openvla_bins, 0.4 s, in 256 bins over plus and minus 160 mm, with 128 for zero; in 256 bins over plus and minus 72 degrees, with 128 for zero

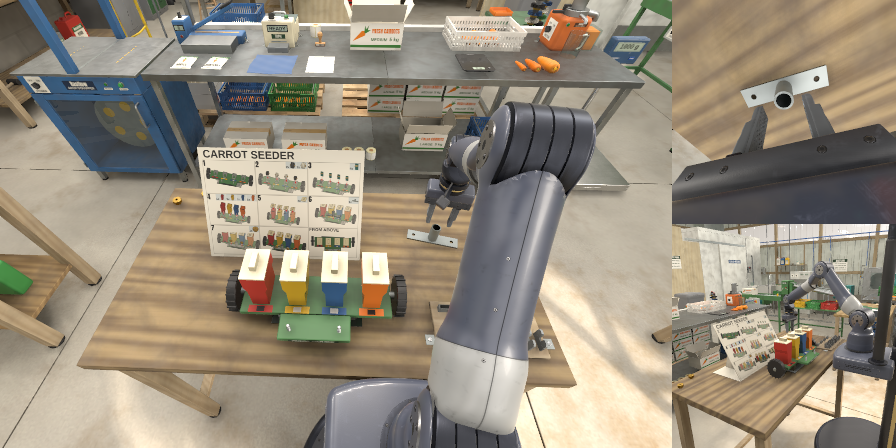R 285 -11 832, 0 66 75, -97 -19 17, 46. Base. Camera 716, 0 -65 -76

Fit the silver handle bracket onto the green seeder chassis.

130 132 135 128 128 128 106 128 128 128
